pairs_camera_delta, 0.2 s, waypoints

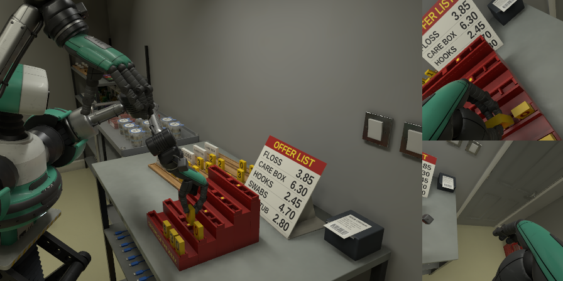R -171 -56 639, 1 94 33, 99 2 -11, 96, tips 15 -12 123, 21 106 124, 4 106 125, -13 107 122, -28 104 102. L -55 192 996, -13 96 27, -87 2 -50, 10, tips 15 -32 124, 24 -57 126, 6 -58 125, -10 -42 56, -22 -42 51. Base. Camera 660, -1 -94 -34

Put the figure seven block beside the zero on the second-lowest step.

R: position x=+0 y=+0 z=+0 | L: position x=+1 y=+5 z=+0 rotation rx=-0.2 ry=+0.1 rz=-0.2 grip=-10 thumb thumb_x=+2 thumb_y=-13 thumb_z=-4 index index_x=-2 index_y=+10 index_z=-4 middle middle_x=-1 middle_y=+6 middle_z=-3 ring ring_x=+0 ring_y=+0 ring_z=+0 little little_x=+0 little_y=+0 little_z=+0
